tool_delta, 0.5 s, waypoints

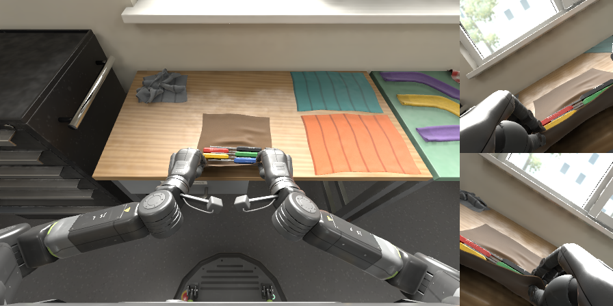R 90 511 306, -14 86 49, 4 -49 87, 0, tips 15 45 122, 21 56 125, 4 57 124, -13 62 121, -28 55 109. L -82 512 307, 17 86 47, -3 49 -87, 0, tips 14 -43 125, 21 -53 126, 3 -48 126, -13 -47 122, -27 -49 110. Base. Head 0 52. Camera 1338, 0 83 56, 100 0 0

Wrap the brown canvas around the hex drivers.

R500511501514500502500t502505499i499494498m500499500l500500500 L500486501486500498500t501486495i499512496m501505497r500499500l500500500 B500500500 E499500
